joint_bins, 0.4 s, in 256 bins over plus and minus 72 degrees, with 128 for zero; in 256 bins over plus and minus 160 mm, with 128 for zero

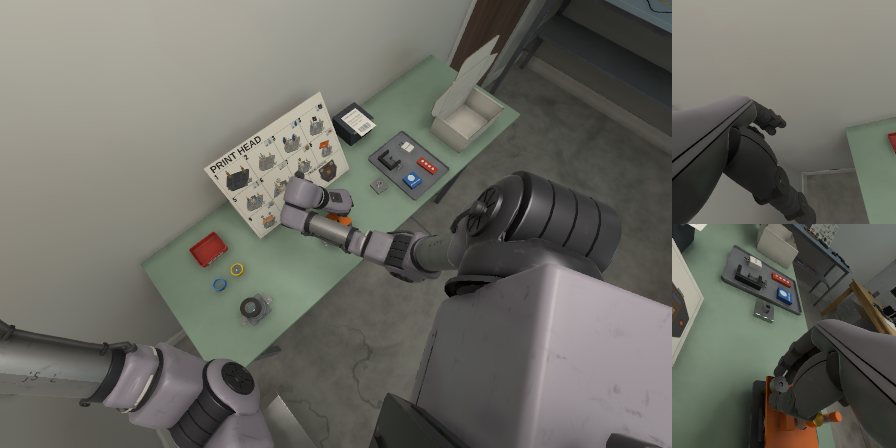R joints 5 7 79 -18 -111 134, 336 -413 932, 0 1 -100, -76 -65 0, 17, tips 14 29 124, 22 62 126, 5 60 125, -12 42 56, -28 40 51. L joints 49 -22 96 -23 -107 -2, 606 140 1349, 0 0 -100, -100 0 0, 96, tips 15 12 123, 26 -105 124, 5 -106 125, -16 -106 122, -40 -102 103. Torso joints 756. Base. Head -66 68. Camera 183 -52 1764, 15 -34 -93, -92 -40 0

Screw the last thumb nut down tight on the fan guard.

121 126 136 116 139 105 76 129 124 128 129 135 128 128 136 129 128 128 131 128 128 131 128 128 128 128 128 128 255 128 128 128 128 128 128 128 128 128 128 128 128 128 128 128 128 128 128 128 128 128
